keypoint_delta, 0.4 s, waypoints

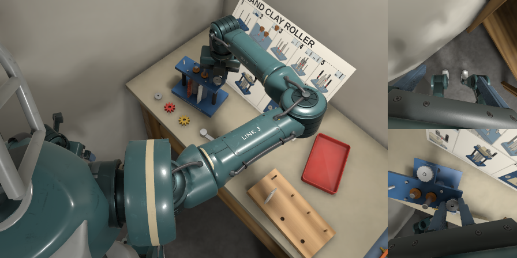R 96 820 582, 0 100 0, 99 0 -13, 26. L -349 959 378, 2 99 17, 99 1 -13, 110. Base. Camera 981, 3 89 45, 100 -3 0

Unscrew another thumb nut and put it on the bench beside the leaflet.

R500500500516500465484500535 L500500500 B500500500
